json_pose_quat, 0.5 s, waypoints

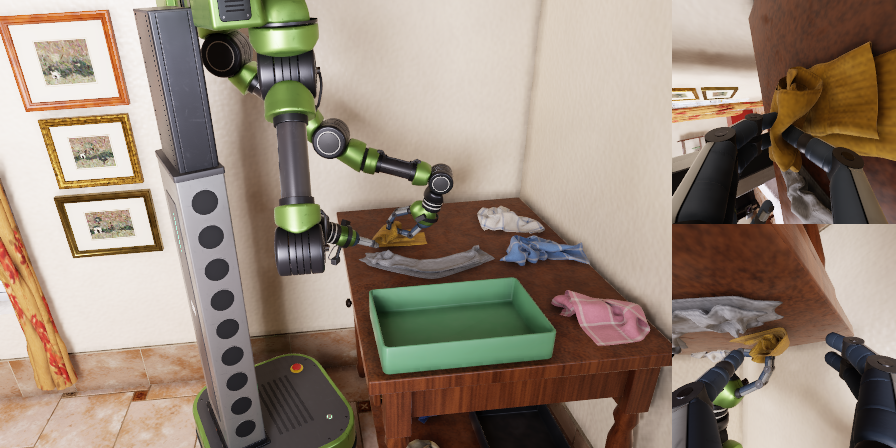R 327 -63 823, 69 45 -56, -55 84 0, 90, tips 0 -54 145, 12 53 147, -12 53 147. L 475 -28 813, -53 64 -56, 36 -43 -83, 1, tips 0 6 140, 12 -12 146, -12 -12 146. Base. Camera -327 -1252 1542, 39 81 -43, 89 -46 -5
{"right": {"position": [0.327, -0.063, 0.823], "rotation": [0.451, -0.253, 0.846, 0.133], "gripper": 0.090, "thumb": [0.000, -0.054, 0.145], "index": [0.012, 0.053, 0.147], "middle": [-0.012, 0.053, 0.147]}, "left": {"position": [0.475, -0.028, 0.813], "rotation": [0.442, -0.831, -0.298, 0.158], "gripper": 0.001, "thumb": [0.000, 0.006, 0.140], "index": [0.012, -0.012, 0.146], "middle": [-0.012, -0.012, 0.146]}, "base": [0.000, 0.000, 0.000]}

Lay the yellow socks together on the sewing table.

{"right": {"index": [0.012, 0.054, 0.147]}, "left": {"position": [0.485, -0.038, 0.802], "rotation": [0.380, -0.861, -0.309, 0.135], "gripper": 0.000, "thumb": [0.000, -0.013, 0.129], "index": [0.012, 0.009, 0.134], "middle": [-0.012, 0.010, 0.135]}}
